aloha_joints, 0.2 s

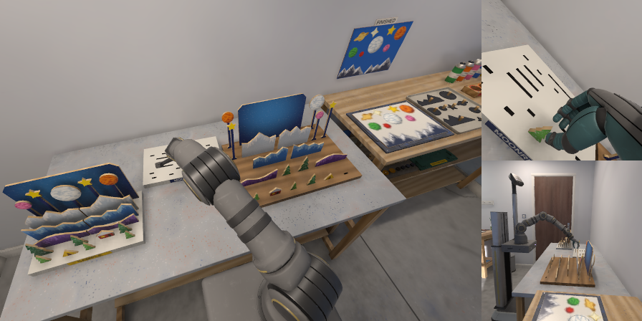R joints -30 56 -15 74 -21 18 47, 636 176 82, 3 -2 -100, 100 -7 3, 17, tips 13 25 105, 18 55 106, 4 54 106. Torso joints 591. Base. Head -18 49. Camera 14 135 760, 62 -20 -75, -31 -95 0
[-0.525, 0.973, -0.258, 1.294, -0.363, 0.315, 0.817, 0.22, 0.013, 0.025, 0.105, 0.018, 0.055, 0.106, 0.004, 0.054, 0.106, 0.591, 0.000, 0.000, 0.000, -0.314, 0.855]

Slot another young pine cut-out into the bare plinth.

[-0.487, 0.830, -0.247, 1.478, -0.377, 0.257, 0.765, 0.21, 0.013, 0.024, 0.105, 0.018, 0.055, 0.106, 0.004, 0.054, 0.106, 0.591, 0.000, 0.000, 0.000, -0.314, 0.854]
